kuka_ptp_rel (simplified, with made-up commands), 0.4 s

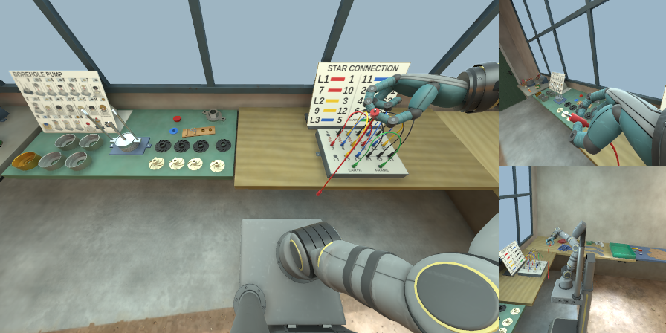R joints -15 -27 -51 95 -136 -110 160, 240 -50 466, -31 76 -57, 93 38 0, 3, tips 16 25 91, 20 44 92, 6 38 53. Torso joints 525. Base. Head 0 57. Camera 8 158 664, 54 0 -84, 0 -100 0

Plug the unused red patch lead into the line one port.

PTP_REL {A1 0.17, A2 -0.25, A3 1.03, A4 0.43, A5 0.30, A6 1.01, A7 0.13}
GRIP(0.0)
